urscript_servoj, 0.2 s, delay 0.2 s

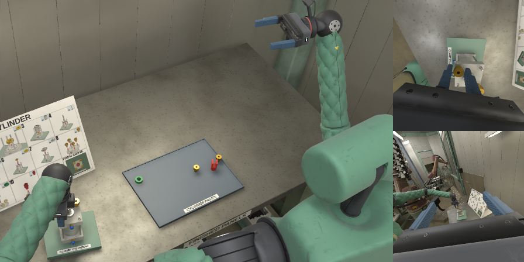R joints 42 18 1 111 -79 86 -24, 731 -159 681, 7 99 -7, 100 -8 -6, 110. L joints 26 72 -44 110 68 -80 -72, 619 515 157, 0 0 -100, 97 -26 0, 29. Torso joints 832. Base. Camera -383 644 1656, 60 -33 -73, -37 -92 12
servoj([0.7378, 0.3107, 0.0121, 1.9381, -1.3729, 1.4998, -0.4201]) # right
rq_move(0) # right
servoj([0.4515, 1.2496, -0.7680, 1.9209, 1.1876, -1.4019, -1.2643]) # left
rq_move(188) # left
set_torso([0.832])
set_base([0.000, 0.000, 0.0000])

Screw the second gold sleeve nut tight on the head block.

servoj([0.3883, 1.2284, -0.6840, 1.9190, 1.1755, -1.4296, -0.3728]) # left
set_base([0.000, 0.000, -0.0002])
